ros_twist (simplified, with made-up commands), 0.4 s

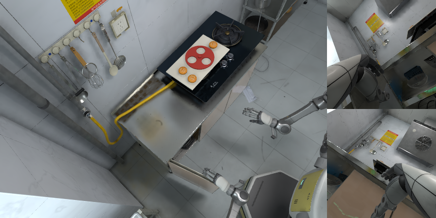R 519 -346 489, 83 6 -55, 55 4 83, 104, tips 9 -10 133, 25 112 135, 6 113 135, -11 113 131. L 581 132 489, 81 -5 -58, -58 4 -81, 56, tips 13 -15 134, 25 -87 135, 7 -87 135, -9 -86 131. Base. Camera 573 388 1953, 31 -31 -90, -85 -52 -11

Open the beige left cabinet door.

right_twist: {linear: {x: 0.043, y: 0.180, z: 0.007}, angular: {x: 0.01, y: -0.16, z: -0.10}}
right_gripper: {position: 0.104}
right_thumb: {thumb_x: 0.000, thumb_y: 0.000, thumb_z: 0.000}
right_index: {index_x: 0.000, index_y: 0.000, index_z: 0.000}
right_middle: {middle_x: 0.000, middle_y: 0.000, middle_z: 0.000}
right_ring: {ring_x: 0.000, ring_y: 0.000, ring_z: 0.000}
left_twist: {linear: {x: 0.013, y: 0.168, z: 0.003}, angular: {x: 0.00, y: -0.01, z: 0.09}}
left_gripper: {position: 0.055}
left_thumb: {thumb_x: 0.000, thumb_y: 0.000, thumb_z: 0.000}
left_index: {index_x: 0.000, index_y: 0.000, index_z: 0.000}
left_middle: {middle_x: 0.000, middle_y: 0.000, middle_z: 0.000}
left_ring: {ring_x: 0.000, ring_y: -0.005, ring_z: -0.002}
cmd_vel: {linear: {x: 0.000, y: 0.000}, angular: {z: 0.000}}
